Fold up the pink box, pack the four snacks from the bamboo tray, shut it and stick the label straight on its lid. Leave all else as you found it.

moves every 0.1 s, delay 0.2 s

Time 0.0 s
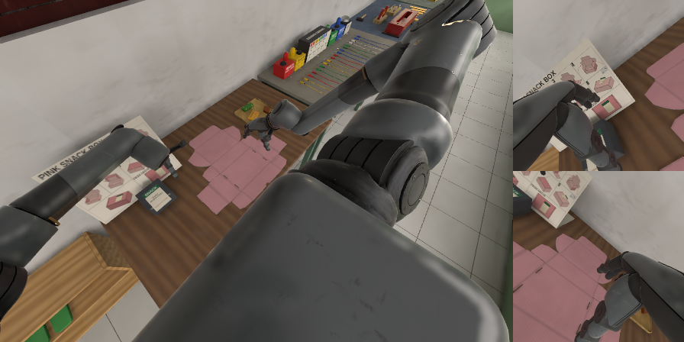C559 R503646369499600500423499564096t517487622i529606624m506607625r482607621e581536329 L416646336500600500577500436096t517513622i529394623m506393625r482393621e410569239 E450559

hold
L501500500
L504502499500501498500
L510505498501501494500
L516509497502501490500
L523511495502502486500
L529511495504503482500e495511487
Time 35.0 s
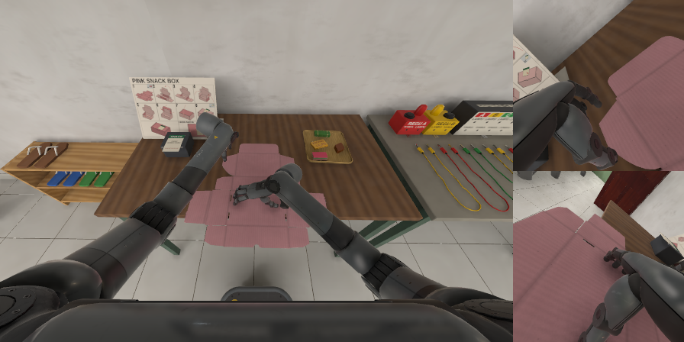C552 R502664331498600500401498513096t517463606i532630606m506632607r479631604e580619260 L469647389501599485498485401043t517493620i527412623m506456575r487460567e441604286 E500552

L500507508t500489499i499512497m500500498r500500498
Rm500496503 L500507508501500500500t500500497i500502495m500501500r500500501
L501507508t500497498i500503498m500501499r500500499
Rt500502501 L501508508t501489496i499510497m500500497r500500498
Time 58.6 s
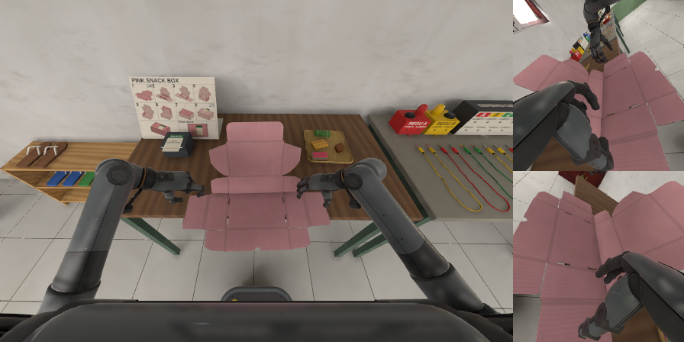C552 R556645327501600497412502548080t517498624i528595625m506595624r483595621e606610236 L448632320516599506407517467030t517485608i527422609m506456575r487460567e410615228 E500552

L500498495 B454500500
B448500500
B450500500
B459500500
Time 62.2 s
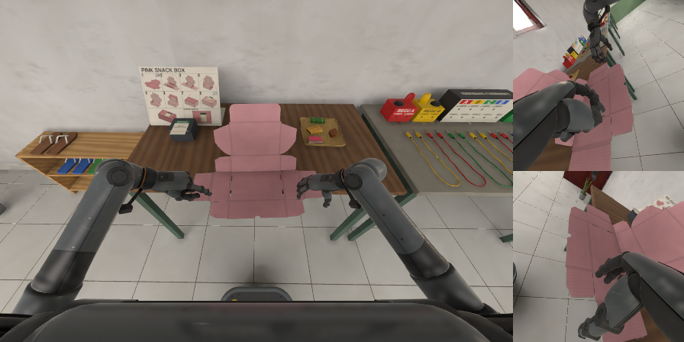C552 R556645327501600497412502548080t517498624i528595625m506595624r483595621e606610236 L448632320516599505407517467000t535423595i530390621m506460565r487462559e397605228 E500552

Le478473502
hold
hold
R499500501500499500500m500501500r500501500 L501501499501499499500
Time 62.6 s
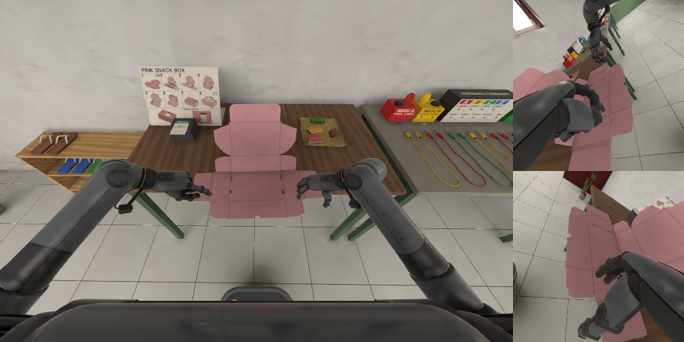C552 R556645327501600497412502548080t517498624i528595625m506595624r483595621e606610236 L448632320516599505407517467000t535423595i530390621m506460565r487462559e388595228 E500552

R492501509501496500500t500494500i501506500m500506500r499506500 L507507495503496496500
R483503519502492500500t500489498i501508500m500512500r499510500 L513514490505492493500
R474505530502487500500t500485495i502515495m500516497r499514497 L517519486507489491500
R468506537503484500500t500483493i502516492m500516494r499513495 L519521484508488490500
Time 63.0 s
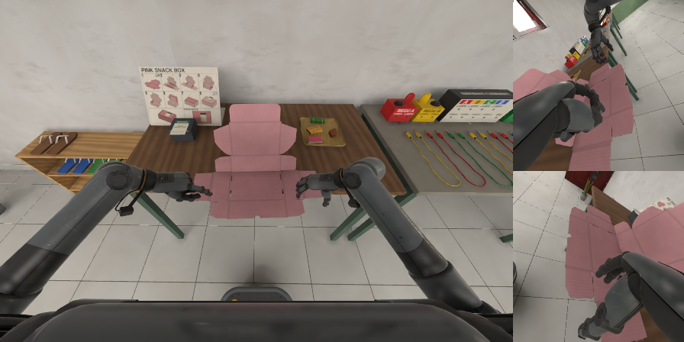C552 R554645328501600497411502546084t516496624i528597625m506597625r483597621e605610238 L449633319518598508409520465000t535423595i530390621m506460565r487462559e389596226 E500552

R466506540504483501500t500482492i502517489m500517490r499514492 L521522484509488490500
R465506539504483501500t500483488i502519486m500514490r498519487 L521522484509488490500
R464509537503485500500t501487490i502514489m500513490 L520522484509487490500
R464514533503488500500i501509492m500509493r499510492 L520522484509487490500
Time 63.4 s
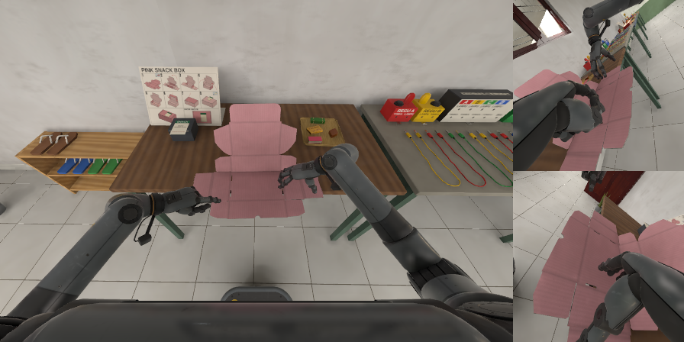C552 R542648343501600501403501525096t516476617i530615619m506617619r481614616e599610258 L458642313529593523420537453000t535423595i530390621m506460565r487462559e398602208 E500552

R468520525t500497497 L520522484508488491500
R473525516501498501500 L521522483508488490500
R484525508t500499499m500500499 L522523483508488490500
R495521503 L522524483508488490500e535503478
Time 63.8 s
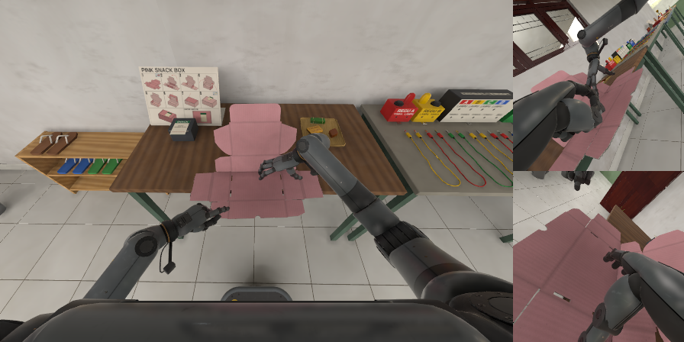C552 R527653357500600505400500508096t517464607i532630607m506631608r480630605e587607275 L467651307536584540436554446000t535423595i530390621m506460565r487462559e412604193 E500552

R500513500 L521525484508488490500e556508478
L521527486508488491500e569509482
L517534491507491493500e554512498
L513541497505494495500e529515513
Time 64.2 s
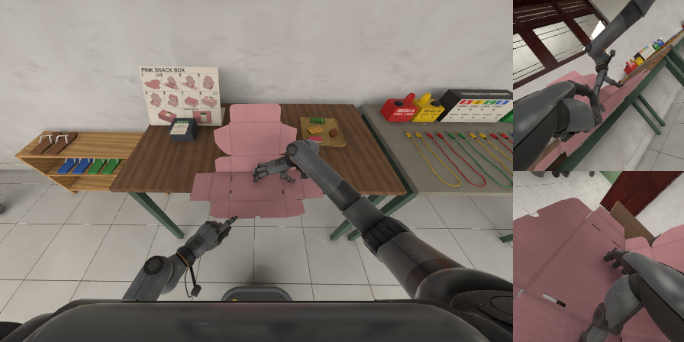C552 R522662359500600505400499507096t517464607i532630607m506631607r480631604e582608277 L477662300540571559459571443000t535423595i530390621m506460565r487462559e436607181 E500552

L506539502503497497500e508516519
L501530504e498513518
L499516503e495507511
L499505501
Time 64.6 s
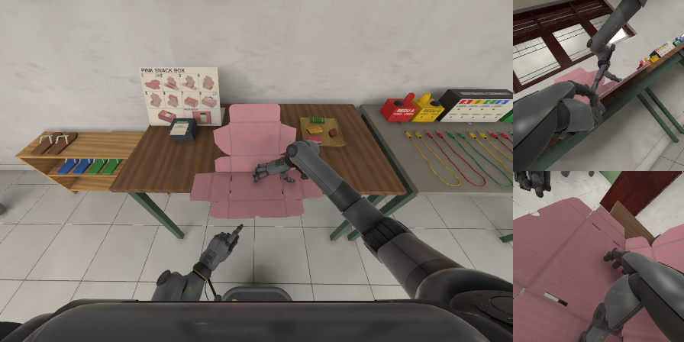C552 R522662359500600505400499507096t517464607i532630607m506631607r480631604e582608277 L482678300539564566468577444000t535423595i530390621m506460565r487462559e444613187 E500552

hold
L500500499
hold
hold
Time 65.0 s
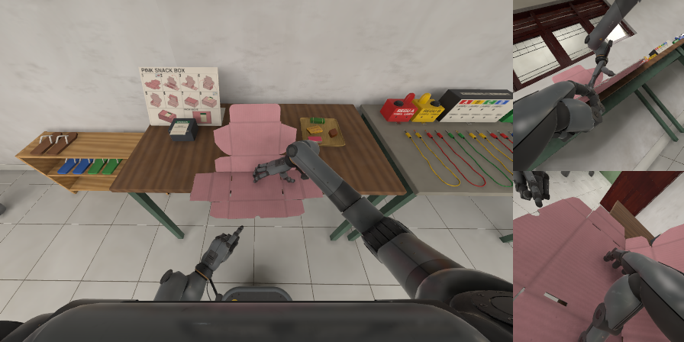C552 R522662359500600505400499507096t517464607i532630607m506631607r480631604e581608277 L481681300539564566468577445000t535423595i530390621m506460565r487462559e443614189 E500552

hold
L500499500
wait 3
R500502500
R500504500
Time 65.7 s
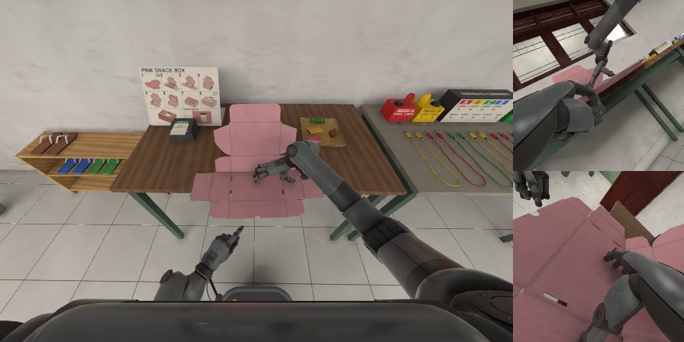C552 R522662359500600505400499507096t517464607i532630606m506631607r480631604e582608277 L481680300539564566468577444000t535423595i530390621m506460565r487462559e443613188 E500552

R500506500
R500507500
R500509499
R500510499
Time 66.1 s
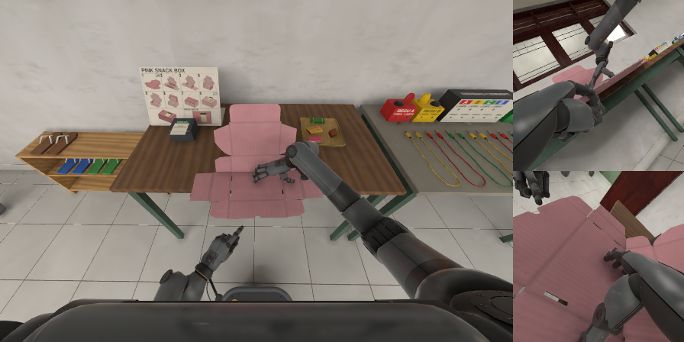C552 R522664360499600505400499507096t517463606i532630606m506631607r480631604e581608277 L481680300539564566468577445000t535423595i530390621m506460565r487462559e443613188 E500552

hold
Ri500499500m500499502
R501510499
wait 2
R501511499 L499500512e491504508
R501512499m500498503 L498499523e483508516
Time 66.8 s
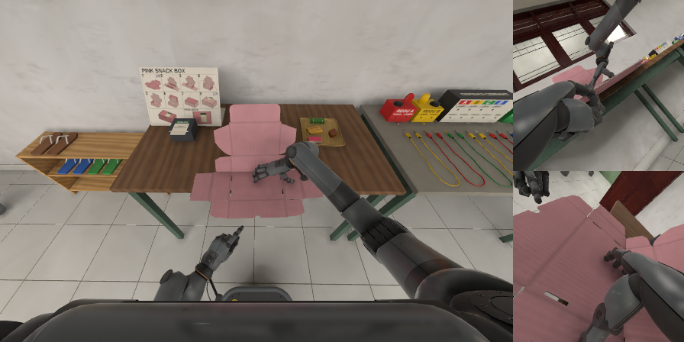C552 R522664360499600506400499507096t517463606i532630606m506632606r480631604e581608278 L481680301539564566468577445000t535423595i530390621m506460565r487462559e443613189 E500552

Ri500499501 L498495526e483508516
L499489523499500500500e484504511
L498479515498501502500e474496504
L497471508496504503500
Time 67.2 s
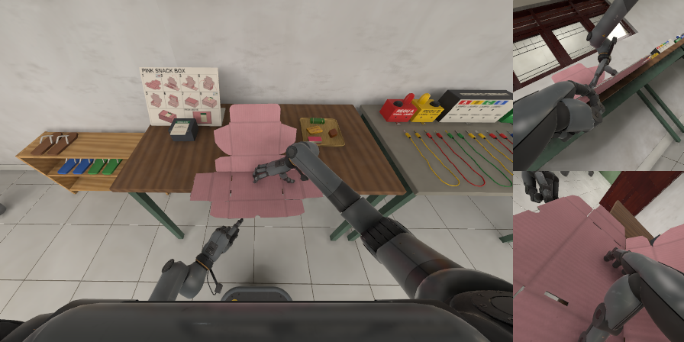C552 R522664360499600506400498507096t517463606i532630606m506632607r480631604e581608278 L481678310539564566468577444000t535423595i529390621m506460565r487462559e436616195 E500552

Rm500497503 L497468508493507504500
L496467513492508504500
L496469519492509505500
Rm500497503 L496473524492510506500i501495498
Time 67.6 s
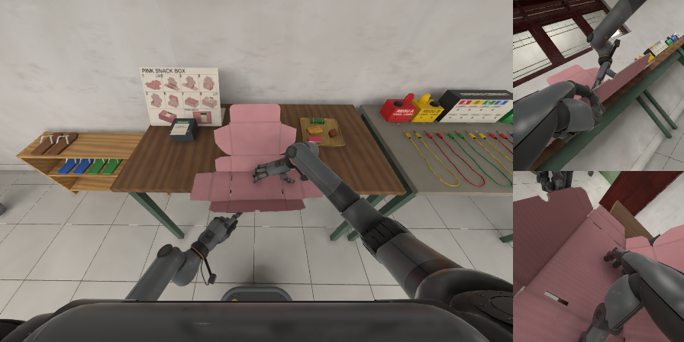C551 R522664360499600507400498508096t517463606i532630606m506632607r480631604e581608278 L480667312540571558460571442000t535423595i529394622m506460565r487462559e419612198 E500552

Ri500499501 L493479529492510507500i501494498
Rm500496503 L492484532491509507500i501493497
Rt499501500 L493490534492508508500i501492497
L493494537492507508500i501492497
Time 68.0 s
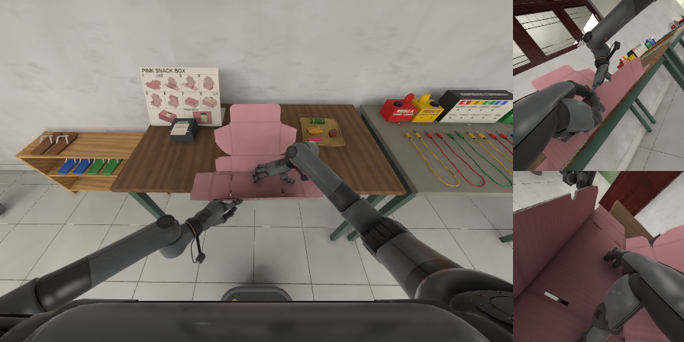C552 R522664360499600507400498508096t517463606i532630606m506632607r480631604e581608278 L478656322540582541444558441000t535423595i529395622m506460565r487462559e384587240 E500552

L494500536494505506500i501492497
L495506531496502504500i501492497
R501513498 L498504513499500501500
L499496493501499498500e496500490
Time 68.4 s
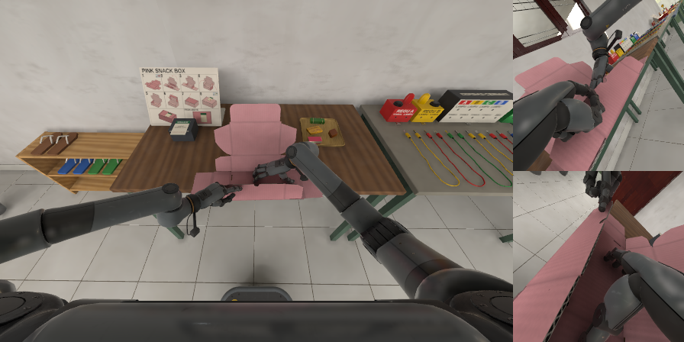C552 R522664360499600506400498508096t517463606i532630606m506632607r480631604e581608278 L475655333536588532435548441000t535423595i530388620m506460565r487462559e383574260 E500552

Rm500495504 L499496476503497496500e491508469
Rt500501501 L496499470505494494500i500501500e492520450
L493505469506492493500i500502501e496528439
L490509472507492493500i500503501e504533432
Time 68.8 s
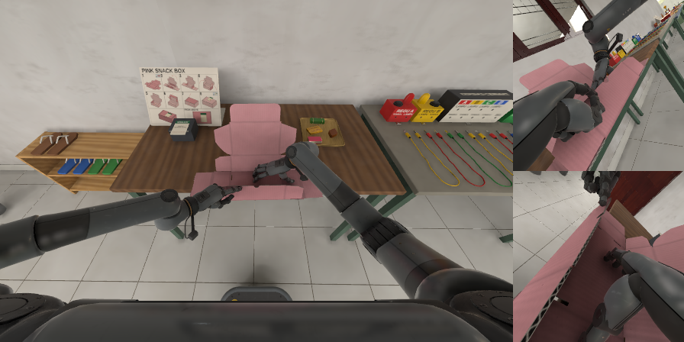C552 R522664360499600507400498508096t517463606i532630606m506632607r480631604e581608278 L475654328538585536438552441000t535423595i530384618m506460565r487462559e382574257 E500552

Rm500494504 L483506480504497497500e503517445
L476497488498505503500i500503501e496491470
L475491496494511507500i500502501e493483483
L475490500492514508500i500502501e498493482
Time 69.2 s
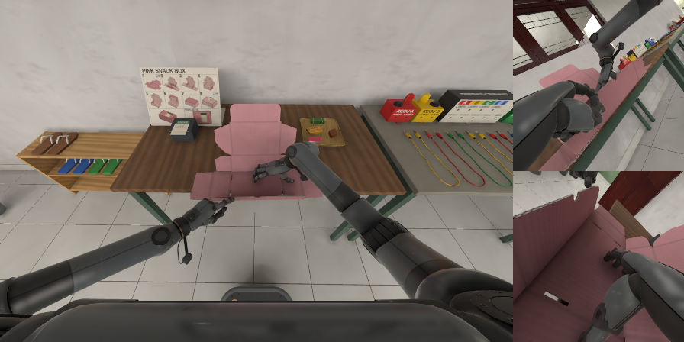C551 R522664361499600507400498508096t517463606i532630606m506632607r480631604e581608278 L467654317540581542443558442000t535423595i530388620m506460565r487462559e381582230 E500552

Ri500499500 L472493501492515509500e501499484
Rt499501501m500494504 L468496500493515509500e500498493
L469501500494514507500
L471507500495512506500
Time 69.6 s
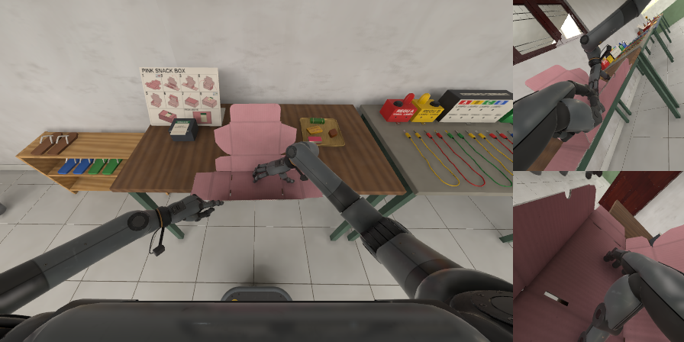C551 R522664361499600507400498508096t517463606i532629606m506632607r480631604e581608278 L455651315536590525425544451000t535423595i530390621m506460565r487462559e381579224 E500552

L479507501497508504500
Rm500493504 L490504502
Ri500500501 L498502502499501500500
hold
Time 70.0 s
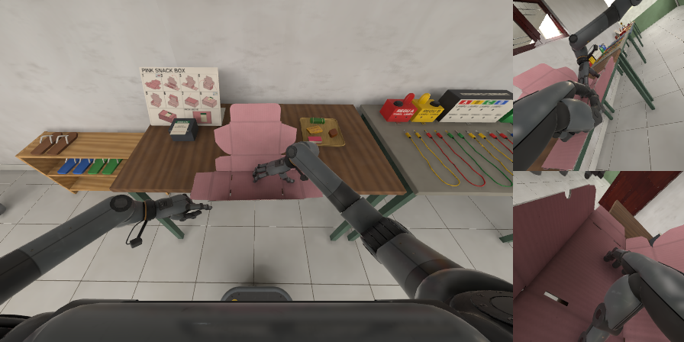C552 R522663360499600507400498508096t517463606i532629606m506632607r480631604e581608278 L446652314534593517417538459000t535423595i530390621m506460565r487462559e381580225 E500552

hold
Rt499502501
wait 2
L501502504
Rm500492505
L500502503
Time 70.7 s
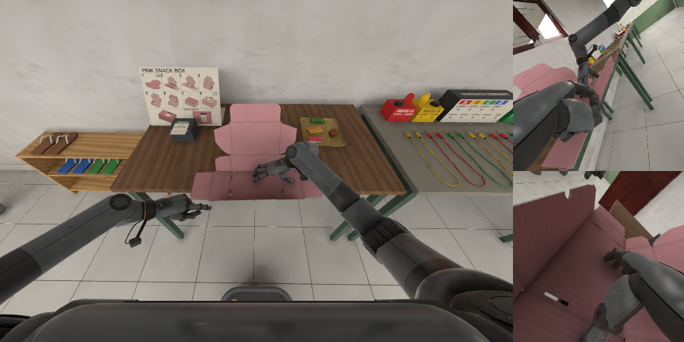C552 R522664360499600507400498508096t517463606i532630607m506632607r480631604e581608278 L446652314534593516417538459000t535423595i530390621m506460565r487462559e381580225 E500552

Ri500499500
hold
hold
Rt499502502 L493505505500501500500
Ri500501500 L483510509500502500500
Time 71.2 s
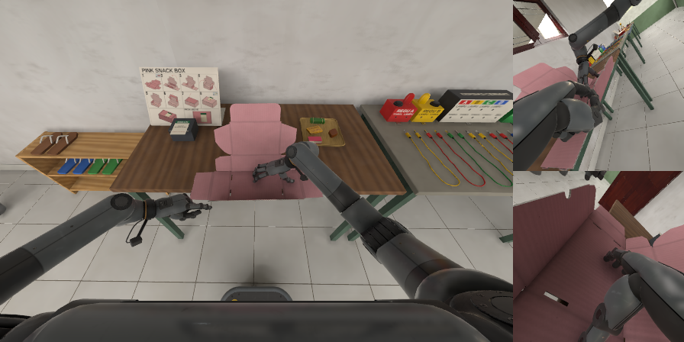C552 R522663360499600507400498508096t517463606i532629606m506632607r480631604e581608278 L446653315534593516417538459000t535423595i530390621m506460565r487462559e381580225 E500552

Ri500501500 L487514512500503500500
Ri500499500 L499517514500503500500
Rt500502502i500499500m500491505 L508514519500502501500
L512507524
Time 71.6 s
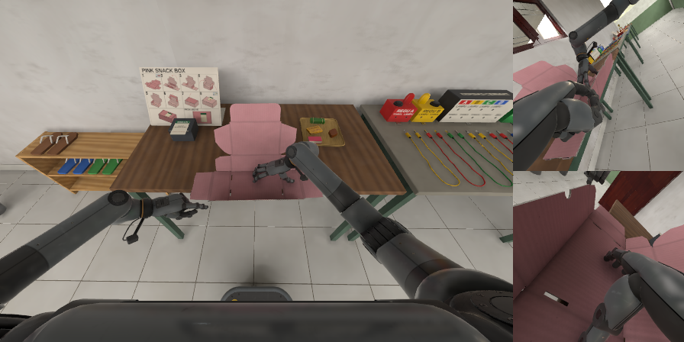C552 R522663361499600507400498508096t517463606i532630606m506632607r480631604e581608278 L442656317535593516416538462000t535423595i530390621m506460565r487462559e383584227 E500552

L512499529e505507525
L510494531e505505526
Rm500491506 L511492530500501500500e505505525
L517493528500502500500
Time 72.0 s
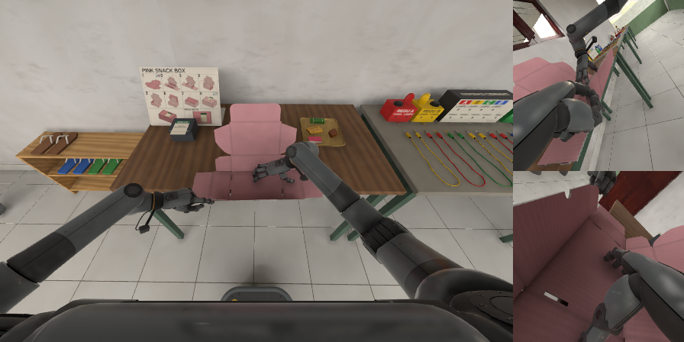C552 R522664361499600507400498508096t517463606i532630606m506632607r480631604e581608278 L446659327534593515415537463000t535423595i530390621m506460565r487462559e385590235 E500552

Ri500500501 L523495524500503500500
L528496518500506500500
L530499508499508500500i500498499
L532501500499508500500
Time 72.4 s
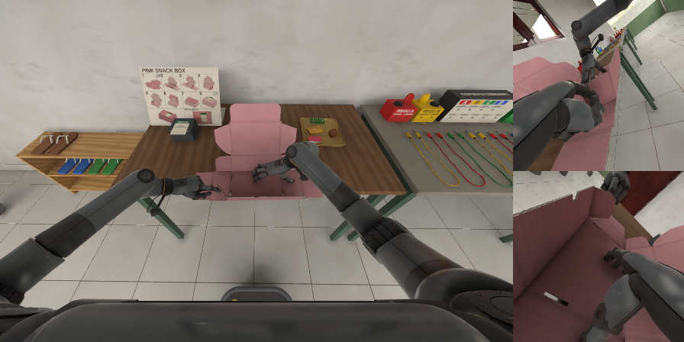C552 R522664360499600507400498508096t517463606i532630606m506632607r480631604e581608278 L454656338535593514413538467000t535423595i529391621m506460565r487462559e390594249 E500552

L529505493500507500500
Rt499503502 L526509488500507500500
Ri500500499 L519512486500506500500i500498499
Rm500490505 L513513487500504500500
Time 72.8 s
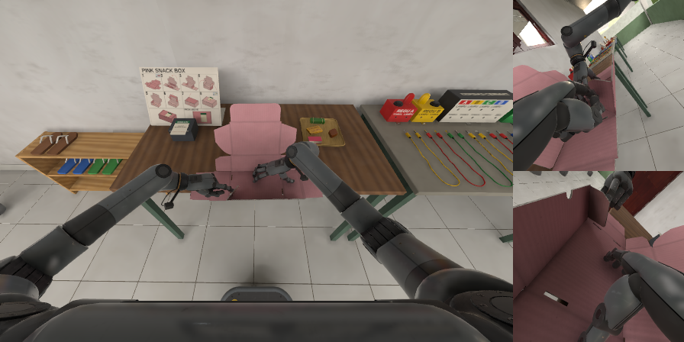C552 R522664360499600507400498508096t517463606i532630607m506632607r480631604e581608278 L467656337536593509410538477000t535423595i530390620m506460565r487462559e393597253 E500552

L503507495500501500500i500499500
L494496508500498500500
L486490516500496500500e495491504
L481490518500494501500i500501501
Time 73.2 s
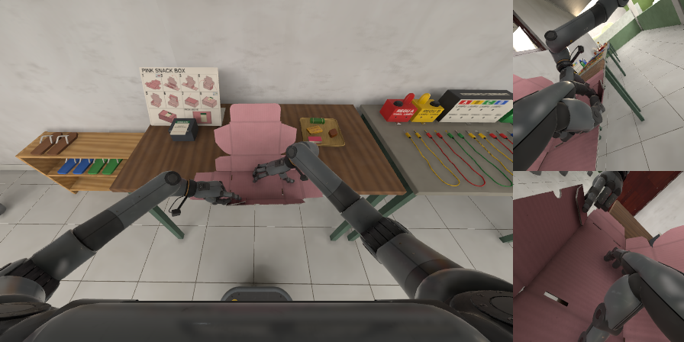C552 R522664361499600507400498508096t517463606i532630606m506631607r480631604e581608278 L471659333537593508409538481000t535423595i530388620m506460565r487462559e394598252 E500552

L476493515499493500500i500502501
L473498511499493500500
Ri500500501 L470499512499492501500
L469498516499491503500
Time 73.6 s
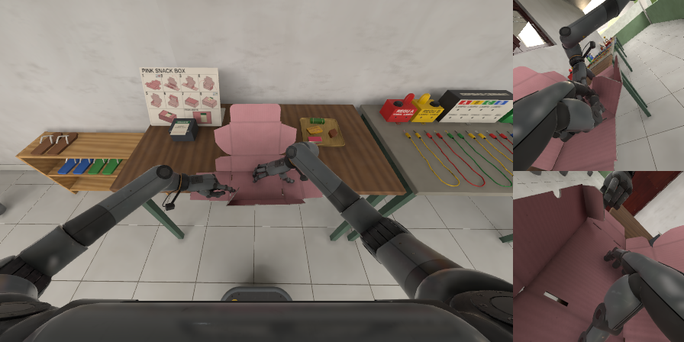C552 R522664360499600507400498508096t517463606i532630606m506631607r480631604e581608278 L464656338536593511411537474000t535423595i530389621m506460565r487462559e392595252 E500552

L472498518499492504500
L479498517499494503500
Rt499503503 L487499512499496502500
Ri500499500 L495500506
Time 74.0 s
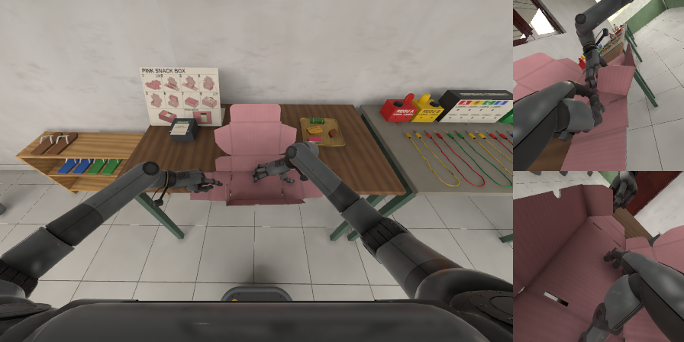C552 R522664361499600507400498508096t517463606i532630606m506631607r480631604e581609278 L451655344531594514414534463000t535423595i530390621m506460565r487462559e389593251 E500552

hold
hold
Rm500490506 L495499513499498502500
L489496526497496504500
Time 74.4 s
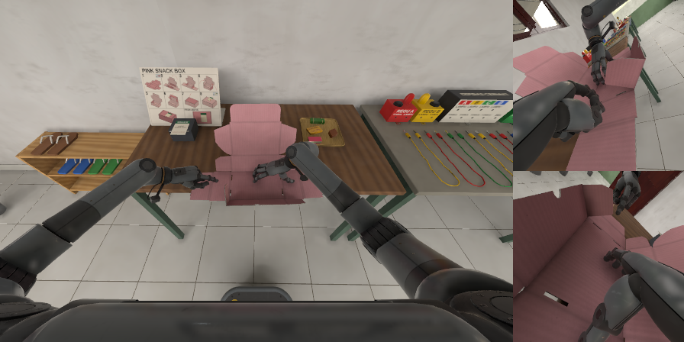C552 R522664360499600507400498508096t517463606i532630606m506631607r480631604e581609278 L447654347529595514414533460000t535423595i530390621m506460565r487462559e389592252 E500552

L483492538496494506500
Rm500489506 L480491545496493508500e507489533
L479492549495493508500
L481495548495493508500
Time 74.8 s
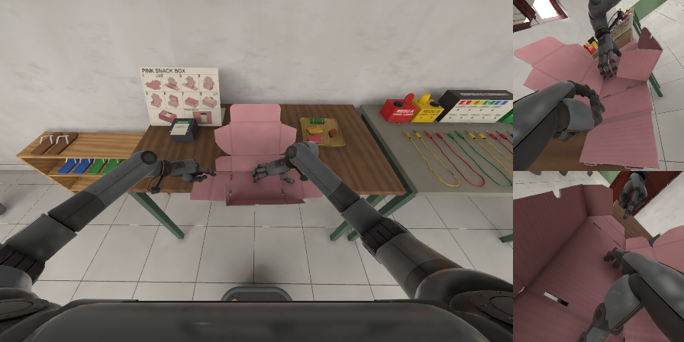C552 R522664361499600507400498508096t517463606i532630606m506631607r480631604e581609278 L443652356524596512415527455000t535423595i530390621m506460565r487462559e390590258 E500552

L492506543497496506500
Rt500504503 L505517537
L518520521500501502500
L525516503
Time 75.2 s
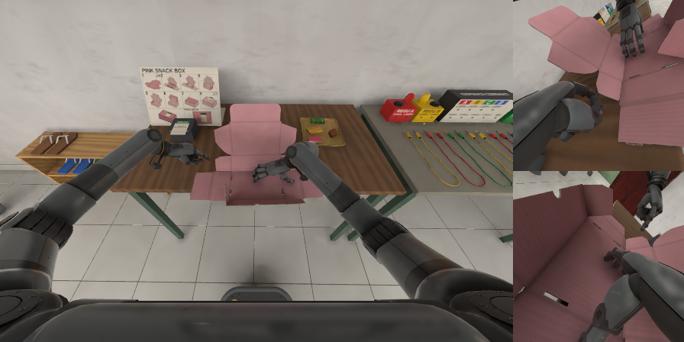C552 R522664361499600507400498508096t517463606i532630606m506631607r480631604e581609278 L436651376513599508417515446000t535423595i530390621m506460565r487462559e402588279 E500552

R502513498 L521508486
L514502475501501499500
Rt499504503 L510497470502501496500e477500471
L511497469503501494500
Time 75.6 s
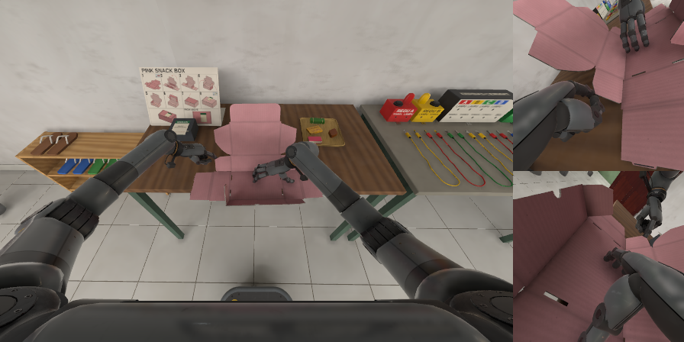C552 R522664360499600507400498508096t517463606i532630606m506631607r480631604e581608278 L443656377511599508417514447000t535423595i530390621m506460565r487462559e403590278 E500552

L517499474505501491500i500499499
L523501480506502489500
L528502491505505490500i500499499
L530503501504506492500
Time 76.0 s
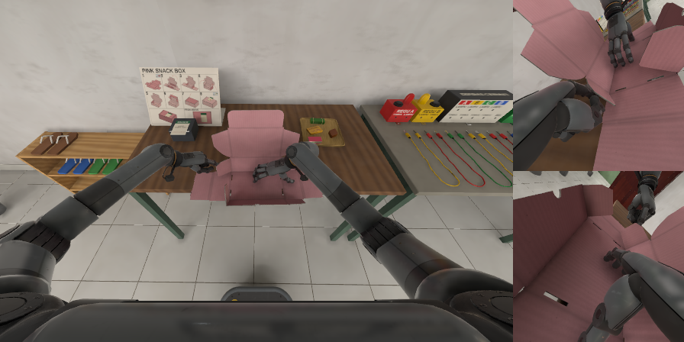C552 R522664361499600507400498508096t517463606i532630606m506631607r480631604e581608278 L449654364519597513418523448000t535423595i529390621m506460565r487462559e395591266 E500552

L530504510503506494500
L529507516501506497500i500499500
L525510521500506499500
L520513522500505500500
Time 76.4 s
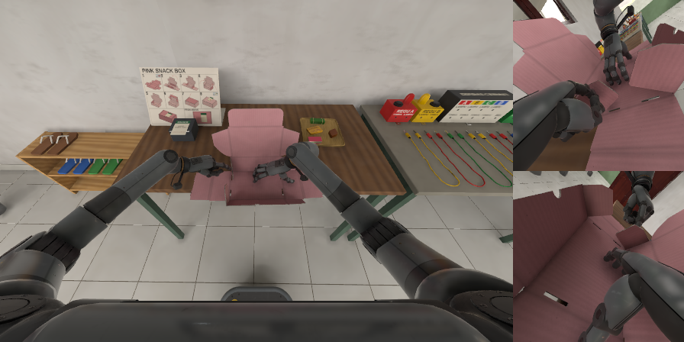C552 R522664361499600507400498508096t517463606i532630606m506631607r480631604e581608278 L461655363532593517418537456000t535423595i529391621m506460565r487462559e399597265 E500552

L514514520500503501500i500499500
L508513515500502501500
L500503503500500500500
Rt499504504 L492493491500498500500
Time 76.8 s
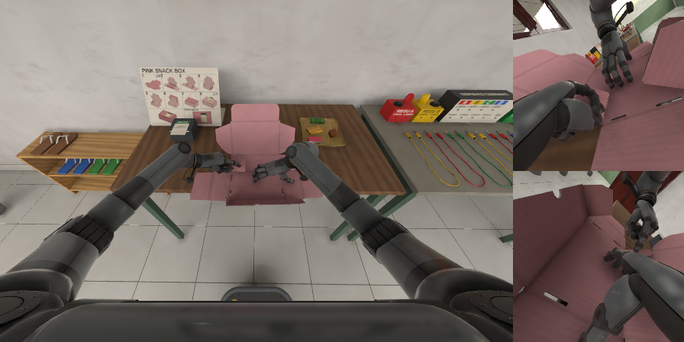C552 R522664360499600507400498508096t517463606i532630606m506631607r480631604e581608278 L471659372534593515415538463000t535423595i530390621m506460565r487462559e412600277 E500552

L484489483500496501500e472494478
L481489481499495500500
Rm500488506 L478492482499495501500
L475495485498495502500
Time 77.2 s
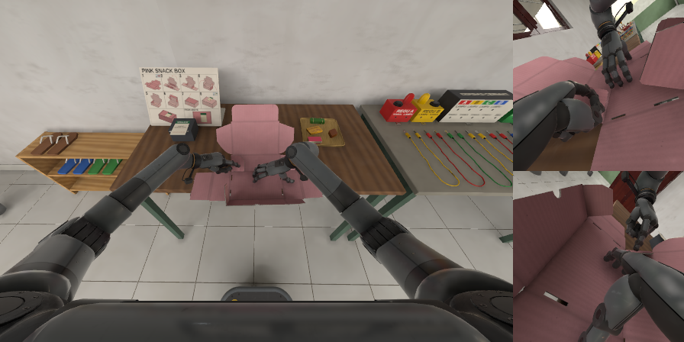C552 R522664361499600507400498508096t517463606i532630606m506631607r480631604e581608278 L466656367533593517416537460000t535423595i530389621m506460565r487462559e403598269 E500552

L472492484497495503500
L473486482497496505500
L480476480496500507500
Rt499505504 L489470480495504509500
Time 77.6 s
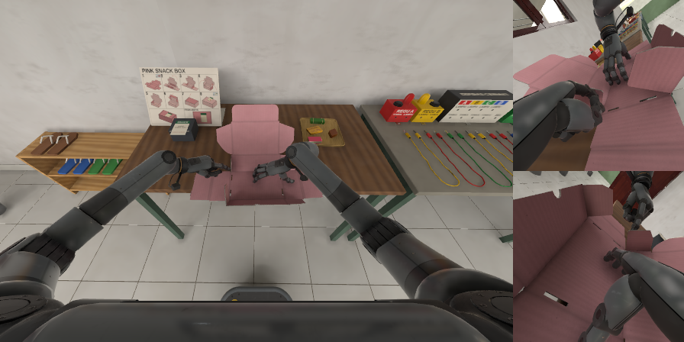C552 R522664360499600507400498508096t517463606i532630606m506631607r480631604e581608278 L455652359529594517418533453000t535423595i530389621m506460565r487462559e392592259 E500552

L498471487495506509500
L505477494495507507500
L505487499
Rt500505504
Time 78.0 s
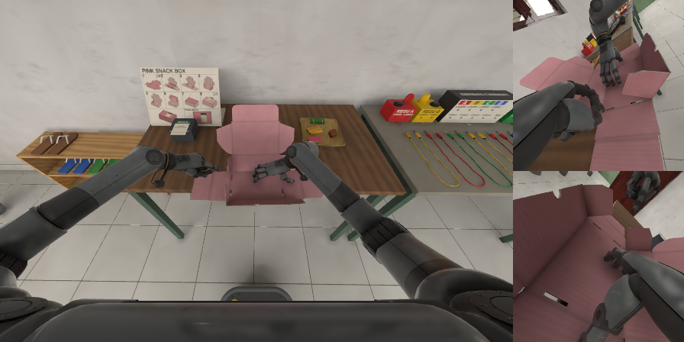C551 R522664361499600507400498508096t517463606i532630606m506631607r480631604e581608278 L451641351519598511413522455000t535423595i530389621m506460565r487462559e387584258 E500552

L500501502499500500500
hold
R502511498
R503502498
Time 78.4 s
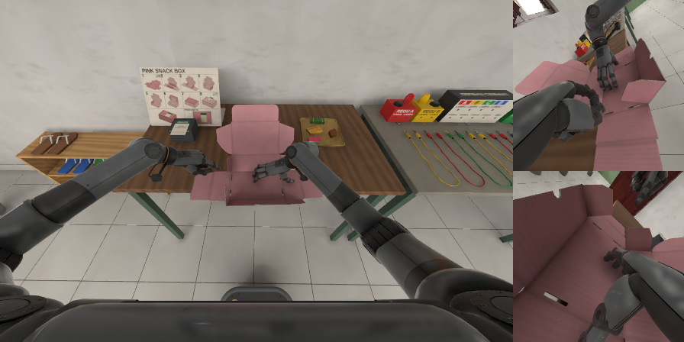C552 R522664361499600507400498508096t517463606i532630606m506631607r480631604e581608278 L452638350516598508411517458000t535423595i530389621m506460565r487462559e386582259 E500552

R506491497
R516480493499502499500
R526472488499504499500t500499499m500500501 L502500500
R533471482499505499500t500496497m500509496 L512499500500502501500e503499508
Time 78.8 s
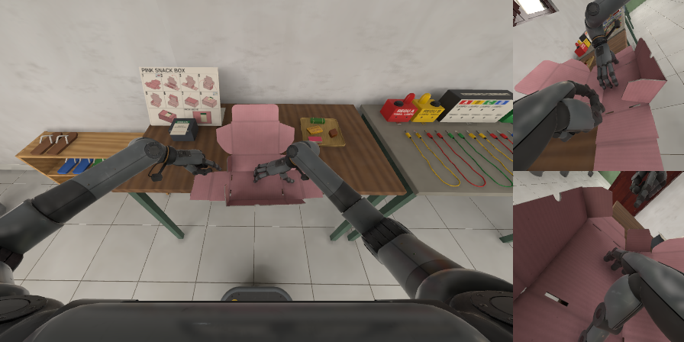C552 R524661358499600505400499508096t517467609i532630606m506621612r480631604e585608275 L452638350516598507411517458000t535423595i530389621m506460565r487462559e386582258 E500552

R536473480499506499500m500510495 L524500502500505502500
R538475480499506500500 L537500506499507503500
R538478479499506501500m500503498 L544502507498507504500
R538484475500506504500 L544508506499507504500
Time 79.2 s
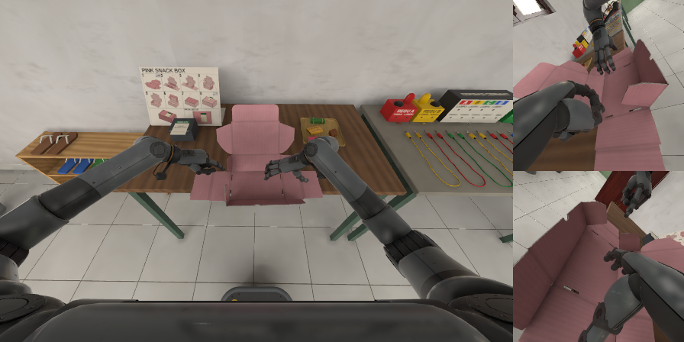C552 R536650353501600505401500515096t517464607i532630606m506628610r480631604e594608268 L457638351515599507409516461000t535423595i530389621m506460565r487462559e388582262 E500552

R538490470500506508500 L540515504500505503500
R538495467501506510500 L532523501500503501500
R538497466501507511500e512503449 L523528500
R537499466501507512500e506502449 L516529500
